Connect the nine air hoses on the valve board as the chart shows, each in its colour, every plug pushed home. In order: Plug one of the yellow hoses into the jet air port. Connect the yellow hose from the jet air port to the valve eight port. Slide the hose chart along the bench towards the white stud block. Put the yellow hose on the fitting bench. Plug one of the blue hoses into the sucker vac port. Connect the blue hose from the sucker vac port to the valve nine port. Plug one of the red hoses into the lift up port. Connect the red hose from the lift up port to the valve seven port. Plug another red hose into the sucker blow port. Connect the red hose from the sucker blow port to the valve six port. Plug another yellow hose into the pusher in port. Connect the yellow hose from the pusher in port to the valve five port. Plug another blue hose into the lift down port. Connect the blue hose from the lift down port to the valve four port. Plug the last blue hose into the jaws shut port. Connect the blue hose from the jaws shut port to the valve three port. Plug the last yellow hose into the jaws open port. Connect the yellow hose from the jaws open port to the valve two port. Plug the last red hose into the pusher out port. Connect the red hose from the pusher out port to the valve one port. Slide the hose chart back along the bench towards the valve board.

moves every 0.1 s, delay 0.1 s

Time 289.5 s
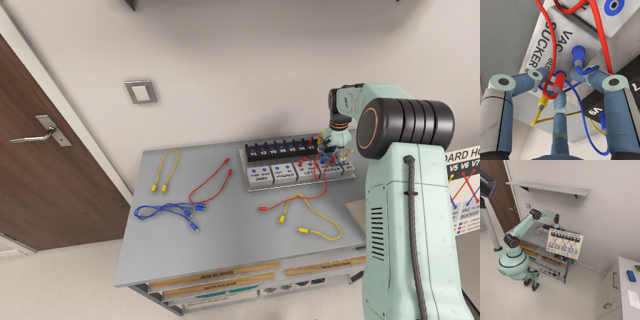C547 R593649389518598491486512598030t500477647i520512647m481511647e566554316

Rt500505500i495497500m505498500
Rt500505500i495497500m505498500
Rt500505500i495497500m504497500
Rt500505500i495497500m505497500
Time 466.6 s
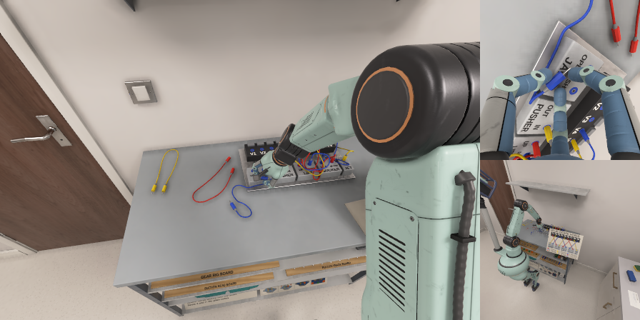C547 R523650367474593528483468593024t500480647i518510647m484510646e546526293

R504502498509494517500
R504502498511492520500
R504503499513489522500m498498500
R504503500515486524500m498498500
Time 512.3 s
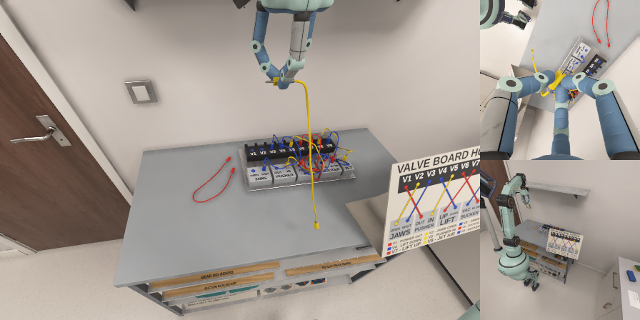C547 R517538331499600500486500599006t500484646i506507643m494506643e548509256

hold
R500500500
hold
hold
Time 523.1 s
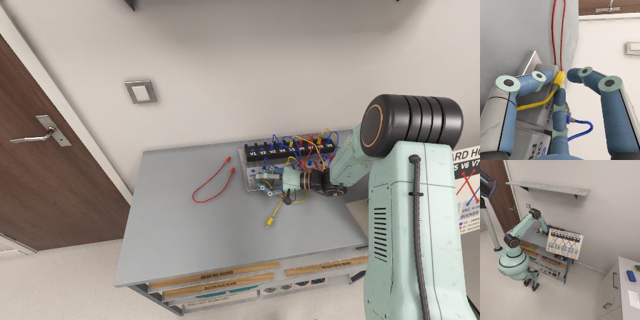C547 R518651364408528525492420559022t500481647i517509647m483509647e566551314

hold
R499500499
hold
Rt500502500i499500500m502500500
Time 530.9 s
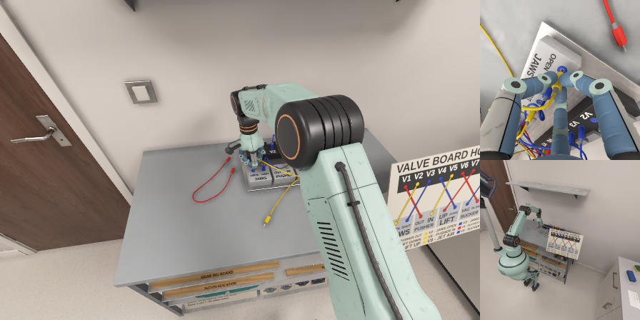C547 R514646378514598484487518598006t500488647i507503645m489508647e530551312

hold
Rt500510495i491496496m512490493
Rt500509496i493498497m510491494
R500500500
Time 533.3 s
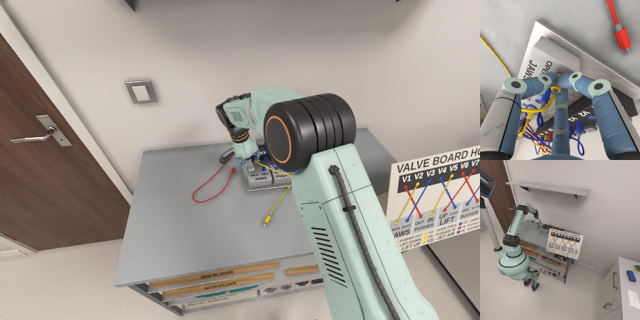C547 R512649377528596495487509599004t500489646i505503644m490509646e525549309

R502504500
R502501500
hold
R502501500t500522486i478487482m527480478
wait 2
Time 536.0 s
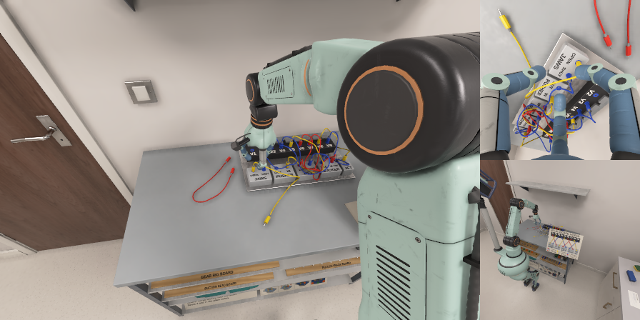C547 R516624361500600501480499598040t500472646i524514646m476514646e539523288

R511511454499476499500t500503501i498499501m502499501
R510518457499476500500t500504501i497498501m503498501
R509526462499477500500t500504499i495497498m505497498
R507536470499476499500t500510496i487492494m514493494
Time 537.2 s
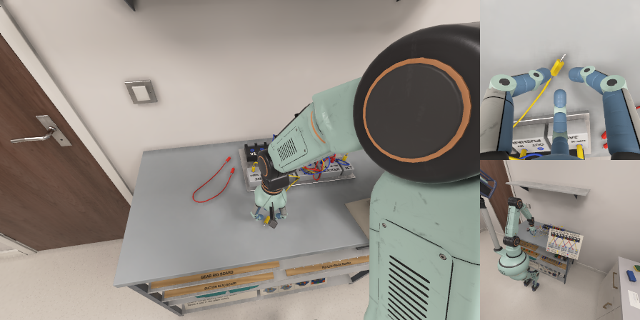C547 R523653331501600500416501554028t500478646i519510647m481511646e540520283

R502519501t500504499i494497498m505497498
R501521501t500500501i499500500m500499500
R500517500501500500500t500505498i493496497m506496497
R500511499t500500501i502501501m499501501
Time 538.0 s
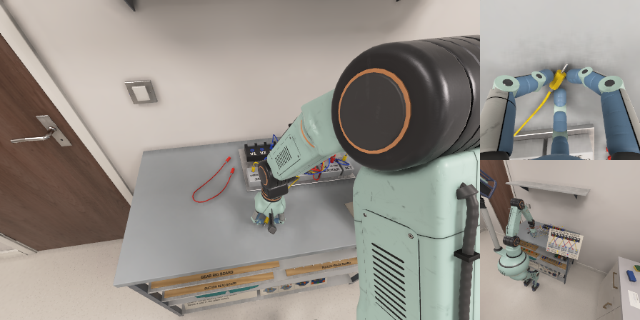C547 R523662331500600500416500554022t500481646i516509646m483510646e538524289

Rt500497501i503502501
Rt500502501i497499501m503498501
Rt500503501
Rm504498501
Ri495498500m505497500
Rt500503499i495497498m505497498
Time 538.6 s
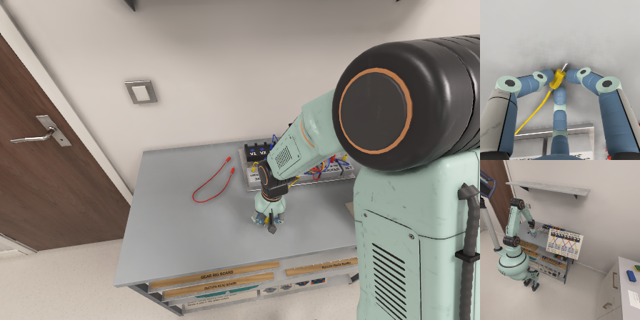C547 R523662331500600501416500554019t500483647i515508647m485509647e538524289

Rt500510495i489493493m512493493
Rt500516492i484490489m519489488
Rt500517491i485490489m519488487
Ri490491493m516486488
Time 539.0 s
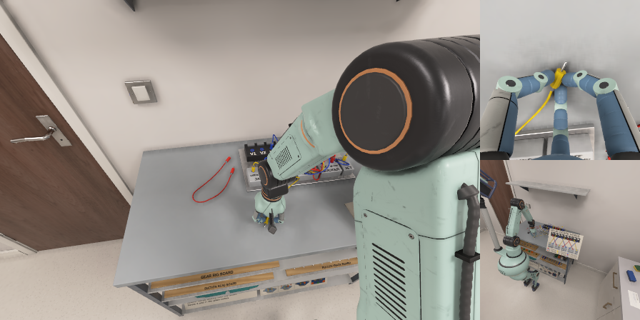C547 R523662331500600501416500554010t500484646i507506644m489508646e538524289

Ri492490494m509488492
Rm508488493
Ri493489494m508487493
hold
R500501500
R500495500i494488495m507486493
R500486500500502501500
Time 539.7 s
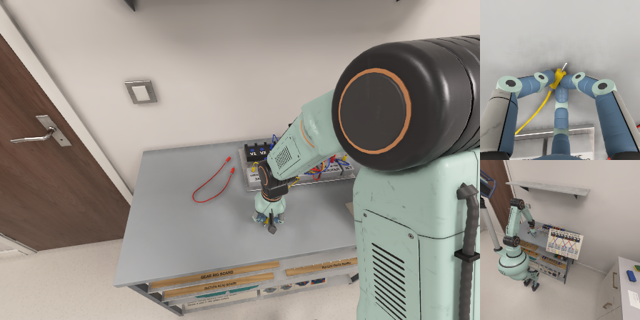C547 R523662331500600501416500554006t500484646i506506643m494507644e538524289

R501469501501510501500t500516492i488491491m513490490
R503455505502519500500
R507458518502524500500
R510469532502525501500
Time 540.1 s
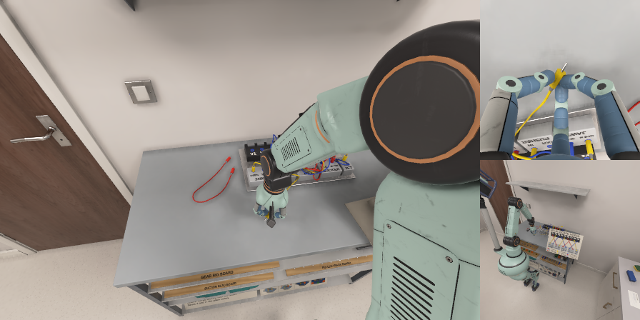C547 R524650332500600502424498565006t500484646i505506643m494506644e541518280

R505482545502525501500
R495491549503525501500
R482497547503524501500
R474502543503524501500
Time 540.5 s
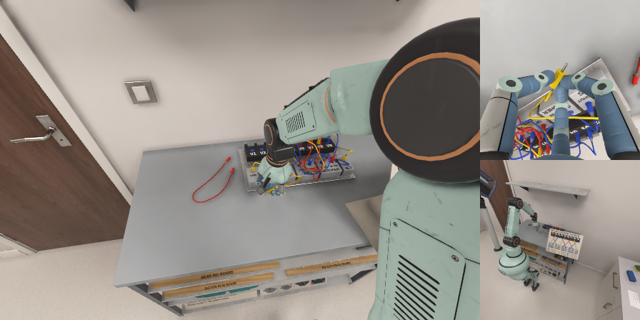C547 R525640350500600506454495589006t500484646i505506643m494507644e542520283

R476517537503525501500
R484531529504523502500
R492525516503514502500
Ri488490491
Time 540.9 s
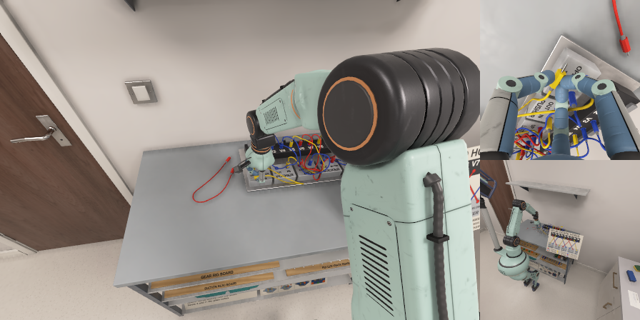C547 R517647366501600509488491599006t500484646i505506643m494506644e537529295

hold
hold
hold
hold
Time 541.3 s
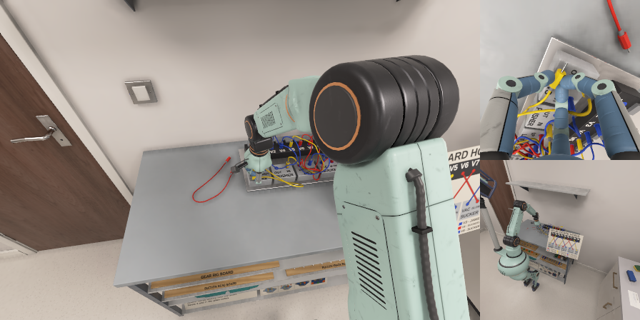C547 R516649367501599511493490599006t500484646i505506643m494506644e536531297

R499503500500499499500
R499505500500498498500t500512495i493493495m508493495
R499504500500498498500t500503498i503499500m498498500
R500501500501499501500t500498500i510503503m491502503
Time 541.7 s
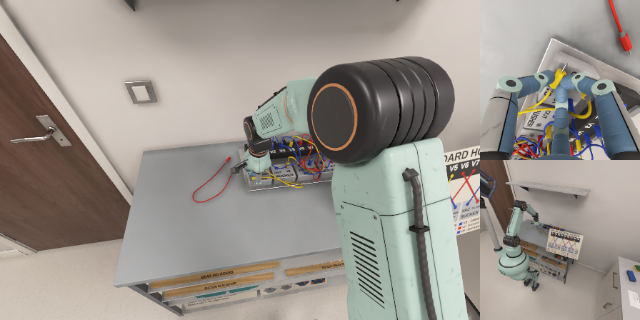C547 R516650367502599511491490599006t500484646i505506643m494507644e535531297

R501501498507498509500t500497500i512504503m489503502
R502501496513496517500i512504504m489503503
R504500496513495519500t500498500i509502502m491502502
R505499498511495516500t500499500i503501501
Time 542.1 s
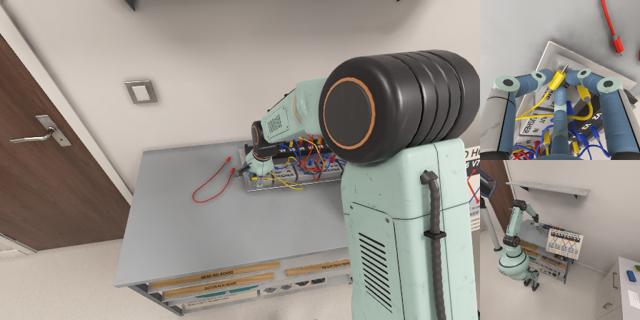C547 R515651366489597520489479597020t500481647i515510646m485509646e539528294

R504500500509496513500t500500501i499500500m496501501
R503501499508496512500t500501500
R503502498508494514500i498499500
R502502498509492516500m498500501
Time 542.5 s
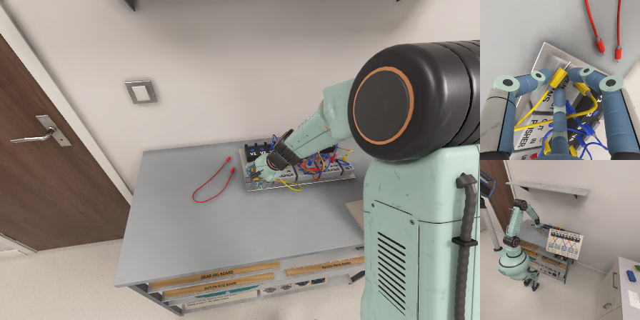C547 R516650366468589532490463592025t500480647i518510647m482510646e545526292

R502503500511491517500m499499501
R502503500513488520500
R503504499514485522500m499498501
R504504499515483523500
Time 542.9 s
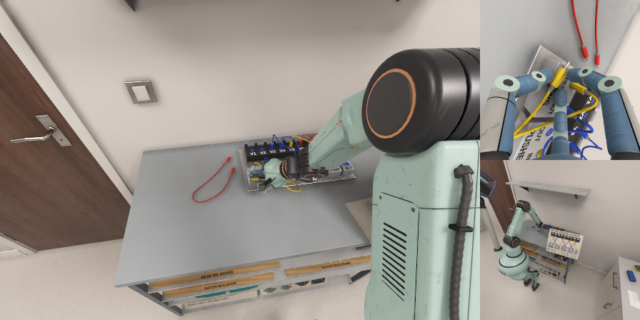C547 R517650365443573539489447584023t500481647i517510647m483511647e551529297

R503504499515482523500
R503505498515480522500
R502506497515479521500m498498500
R502505497511484515500m499498500
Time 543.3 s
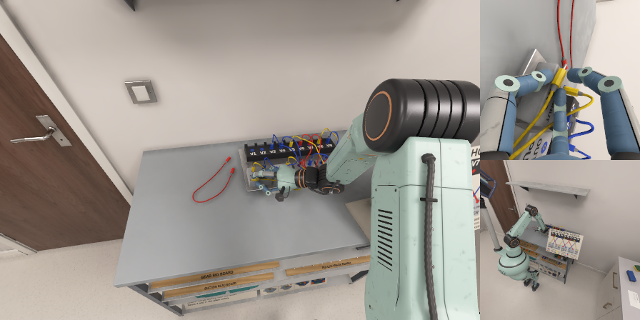C547 R517651365415542533490426567023t500481646i517510647m483510647e562545310

hold
hold
hold
hold
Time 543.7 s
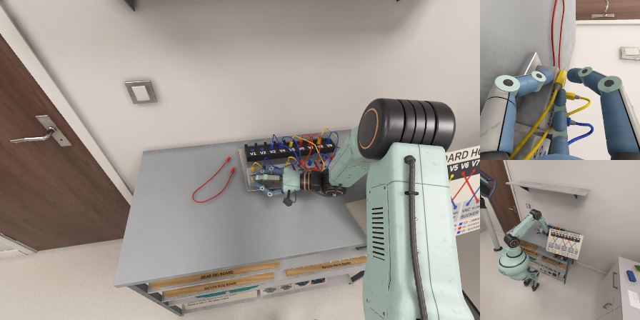C547 R518652364407527524491419558023t500481646i517510647m482510647e566554316

R497501499m500497499
R495500499
R496500499m500497499
hold
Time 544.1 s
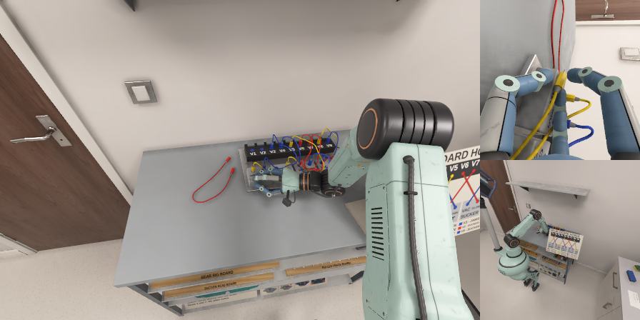C547 R517652364407527524491419558022t500481646i517510647m483509647e566554316

Rm500498500
hold
Rt500505500i495497499m504497500
Rm504498500
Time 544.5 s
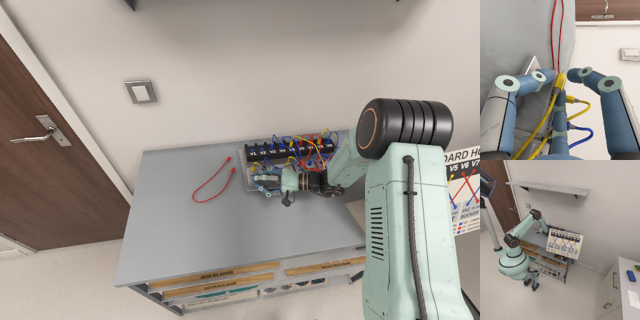C547 R517652363407527524491419558022t500481646i517510647m483509646e566554316

Rt500505500i495497500m504498500
Rt500505500i496498500m505497500
Rt500505500i496498500
Rt500500499i495497500m500499500
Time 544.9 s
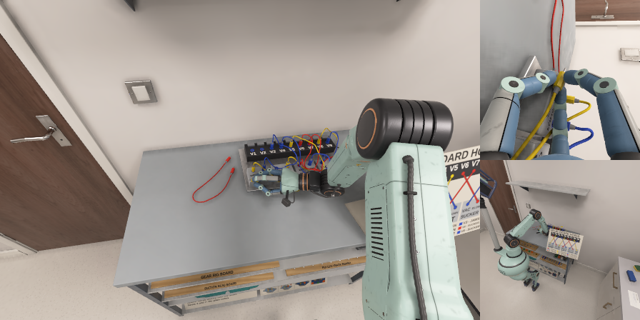C547 R517652363407527524491419558012t500486647i512507647m487508647e566554316

Rt500504498i495497498m505496497
Rt500509496i490494494m511493494
Rt500512495i487492492m515491492
Rt500510496i489494494m512493494
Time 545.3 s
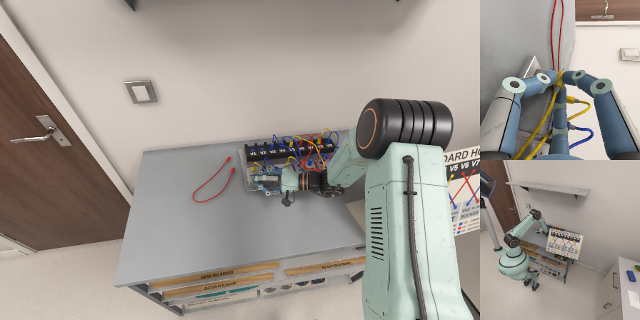C547 R516652363407527524491419558009t500487647i510506647m488507647e566554316

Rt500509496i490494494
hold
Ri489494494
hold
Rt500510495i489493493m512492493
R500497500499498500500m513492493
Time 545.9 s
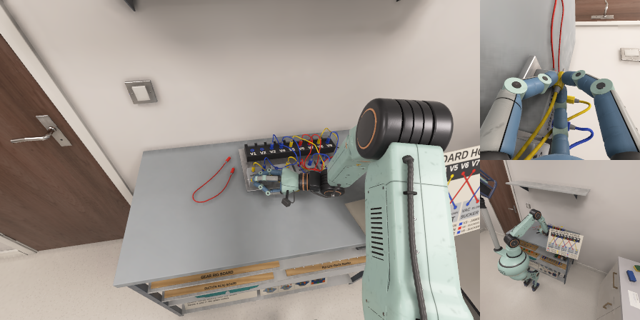C547 R517652363407527524491419558008t500488647i510506647m489507647e566554316

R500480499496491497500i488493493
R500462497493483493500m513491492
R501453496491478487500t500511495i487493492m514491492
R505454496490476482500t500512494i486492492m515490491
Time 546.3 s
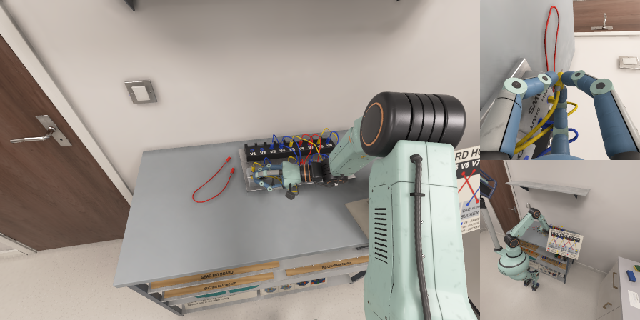C547 R516643362406532510480423560008t500488647i509505646m489508647e564548313

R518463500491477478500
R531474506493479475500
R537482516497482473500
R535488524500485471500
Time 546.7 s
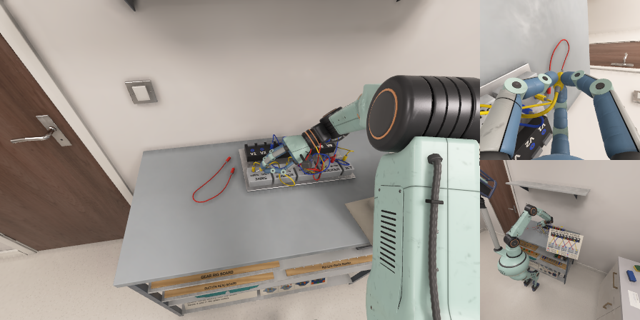C547 R524628362423558476440443556007t500488647i509505646m489508647e561540307

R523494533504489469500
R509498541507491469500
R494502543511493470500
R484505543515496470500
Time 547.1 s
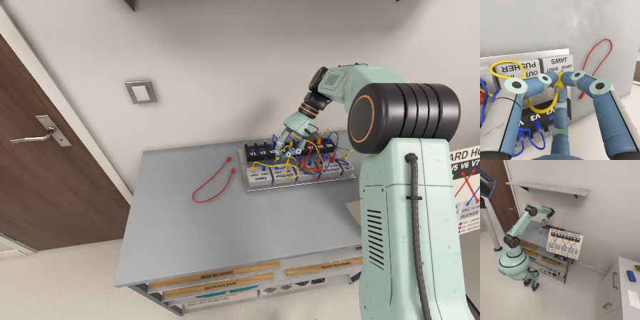C547 R536626375460586468412474541007t500488647i509505647m489508647e556546312

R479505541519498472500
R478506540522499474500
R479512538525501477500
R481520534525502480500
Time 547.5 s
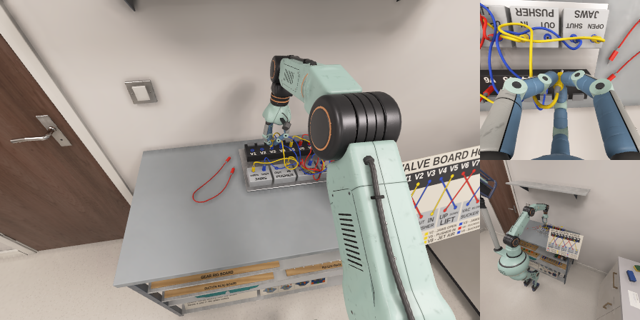C547 R530629393500600491406503535007t500488647i509505647m489508647e542550314

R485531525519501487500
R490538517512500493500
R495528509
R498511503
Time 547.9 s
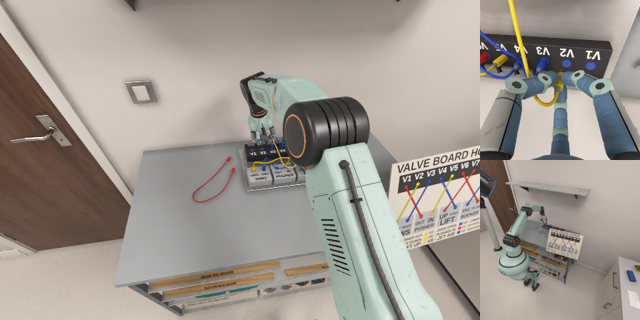C547 R525640405521596517409513538007t500488647i509505647m489508647e533553315

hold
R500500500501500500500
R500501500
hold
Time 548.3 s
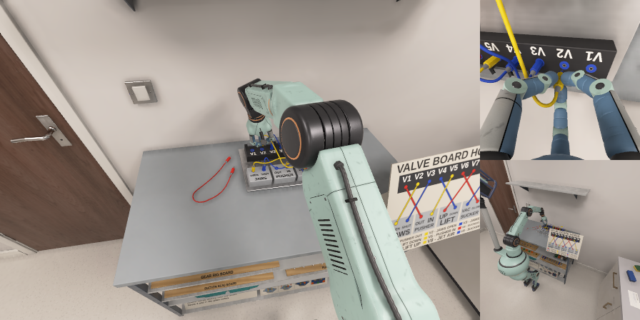C547 R524643406521596519409513539007t500488647i509505647m489508647e532554315

R501501500499500501500
R502502500496500504500
R502504500493499507500
R502504500495499506500
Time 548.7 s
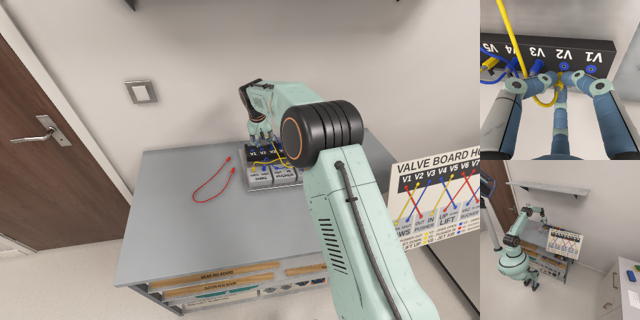C547 R524644406519597517408511538007t500488647i509505647m489508647e533555316

R501504500
R500504500
R499504500
R500504500
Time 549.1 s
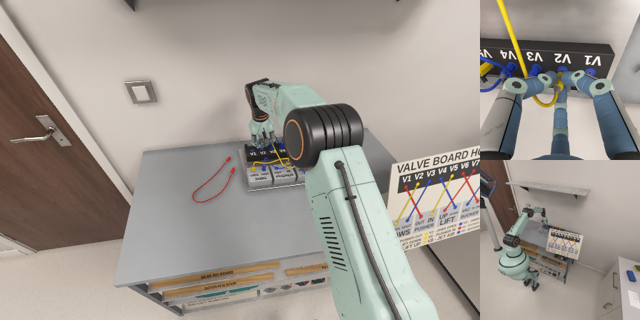C547 R524645406513598512408508537007t500488647i509505647m489508647e535557317

R500504500
hold
R500503500
hold
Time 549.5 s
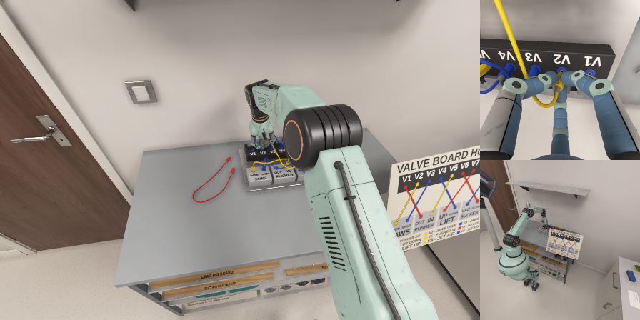C547 R524646406513598513408508537007t500488647i509505647m489508647e535558317

hold
Rt500518490i480488485m522486485
Rt500523485i474485478m529482477
R500505500t500524485i473485478
R500508500
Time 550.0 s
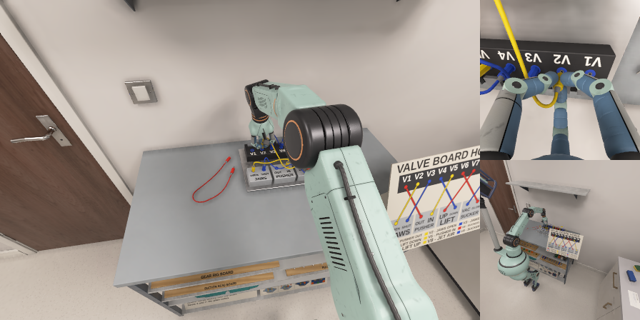C547 R524646406513598513408508537006t500489646i508504646m489507647e535558317

R500511500
R500511500
R500513500
R500514500
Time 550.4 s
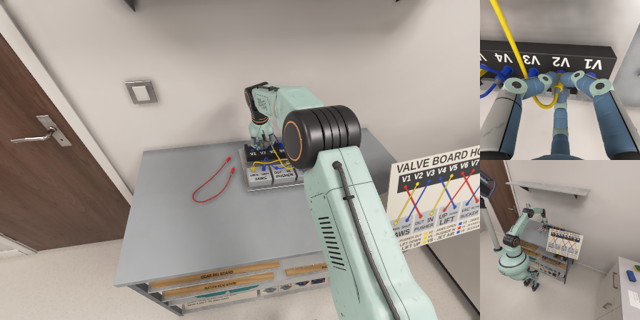C547 R524648406513598513408508537006t500489646i508504645m489507647e534559318

R500513500
hold
R501506500
R501502500
R500502500
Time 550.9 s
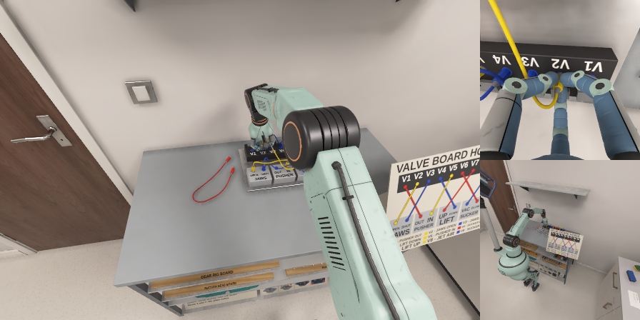C547 R524649406513598513408508537006t500489646i507504645m489507647e534559318

R500502500
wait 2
Rt500519488i478487482m525484481
R500501500t500503495i494496493m509493492
Rt500485500i513508500m489505499
R501499500t500479500i520512501m482509500
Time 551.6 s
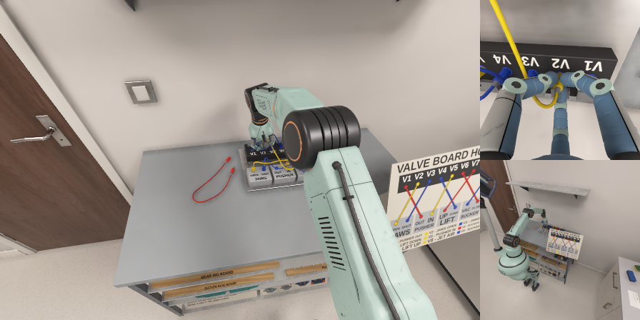C547 R524649406513598513408508537007t500488646i508504645m489507646e534559318

R501494500t500477501i523514502m480511501
R500489500t500482501i514508502m487507501
R500482500t500488501i505503501m495503501
R500476499500501500500
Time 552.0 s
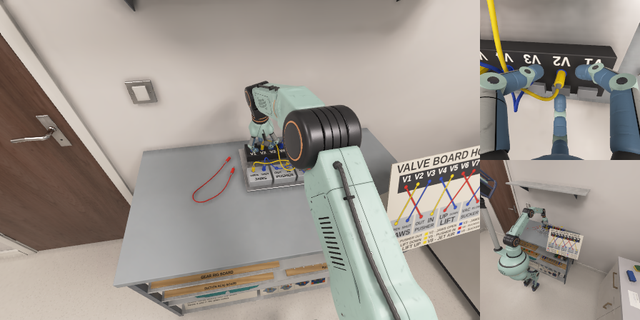C547 R524647406514598513408508537051t500466646i528517646m472517646e535558317

R501471499500505501500t500497500
R500469500500511502500t500500499m501499500
R500477500500519504500t500503500
R500486500500526505500t500505501
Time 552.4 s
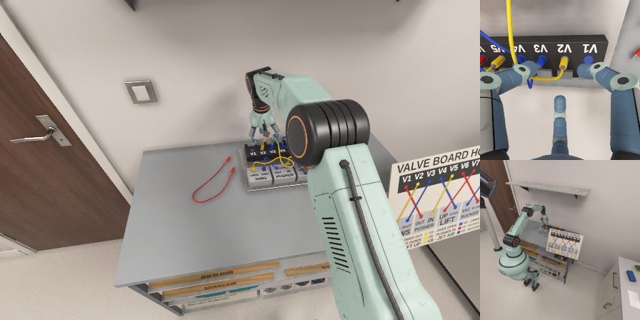C547 R524635406513598512411507545055t500460646i529517647m471517647e535554316

R501489501500529506500t500506501
R501490501499530506500
R501490500499530506500
R500490500499530505500
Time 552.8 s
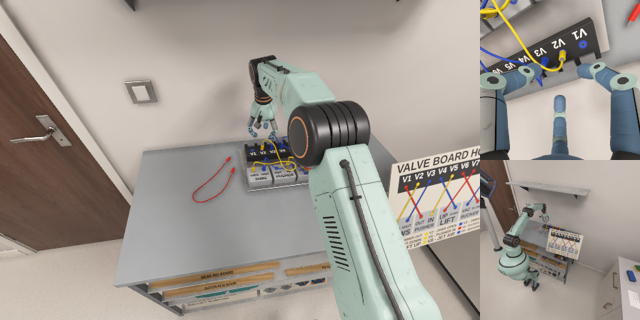C547 R524629406509599507436500577051t500466647i529517647m471516647e536556317

R500489500499530505500
R500490500498530505500
R501490500498530505500
R501490500498527504500
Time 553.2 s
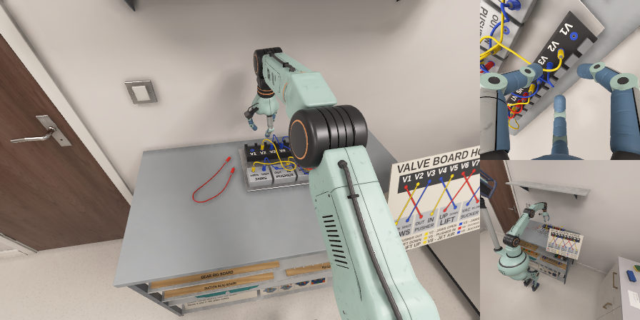C547 R524625406504600503477498597051t500467647i529517647m471516647e538559319

R501493500498517503500
hold
hold
hold
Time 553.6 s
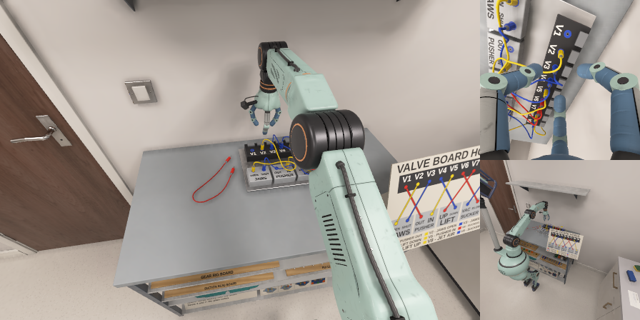C547 R525622406500600500503500600051t500467647i529517647m471516647e539562320

R486503490500512500500t500511500i490494500m510495500
R473506480500524500500t500505498i494497498m506497498
R469505476500531500500t500505500i496498500m504498500
R471506478500534500500t500502499i498499499m502499499
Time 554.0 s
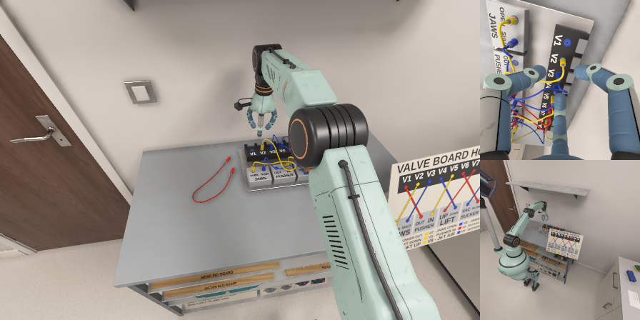C547 R519623402500600500520500598038t500473647i523514647m477514647e536556316

R473508480500535500500t500508498i492495497m509495497
R474511481500535500500t500504500i497498500m503498500
R475515481500535501500t500501500i499499500m501499500
R477520483500535501500t500505498i493496497m507496497
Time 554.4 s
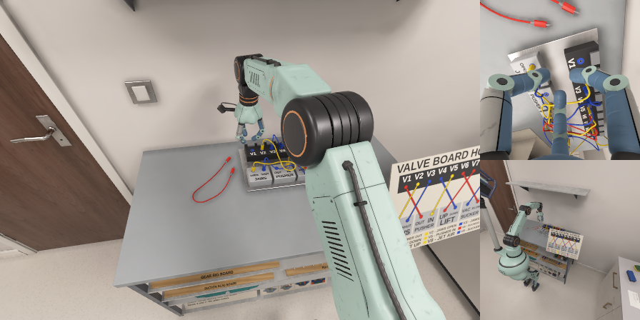C547 R507627393501600500566499575026t500478645i518511645m482510645e531548311

R481525486500535501500t500501500i498499500m502499500
R484529488500535500500t500507497i491495496m509495496
R488532491500535500500t500496502i505503503m496502503
R491534494500535501500t500503499i497498499m503498499
